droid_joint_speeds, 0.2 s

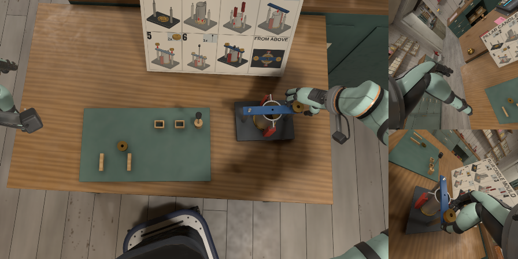R joints 54 104 -89 94 -36 37 93, 372 -509 1002, -1 0 -100, 81 59 0, 37, tips 13 15 104, 20 64 106, 6 64 106. L joints 128 49 -87 95 123 -96 103, 467 30 1350, 0 0 -100, -100 0 0, 81, tips 13 10 103, 18 -89 104, 3 -90 105. Torso joints 357. Base. Camera 226 -174 1829, 21 -7 -98, -32 -95 0

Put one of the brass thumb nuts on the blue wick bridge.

[0.35, -0.55, -0.18, -1.00, -0.53, 2.03, -2.33, 0.54, 0.000, 0.000, 0.000, 0.000, 0.000, 0.000, 0.000, 0.000, 0.000, -0.01, 0.01, 0.00, 0.02, -0.01, 0.01, 0.00, 0.00, 0.000, 0.000, 0.000, 0.000, 0.000, 0.000, 0.000, 0.000, 0.000, 0.005, 0.000, 0.000, 0.00]
